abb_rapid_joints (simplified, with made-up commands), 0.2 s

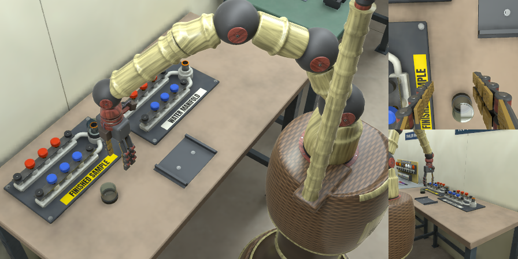R joints -43 27 28 75 0 49 -53, 509 446 989, 0 -1 -100, -99 -11 0, 66. Torso joints 286. Base. Camera -358 1042 2297, 44 -48 -76, -74 -67 0
MoveAbsJ [-43.1,27.1,28.3,75.3,-0.3,49.4,-53.2], v10, fine, tool0;
g_MoveTo 66.3;
Set_torso [285.6];
Set_base [0.0,0.0,0.0];

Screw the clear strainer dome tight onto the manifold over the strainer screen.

MoveAbsJ [-47.0,30.6,27.3,71.9,-0.1,49.9,-51.1], v300, fine, tool0;
Set_base [-0.1,0.0,0.0];
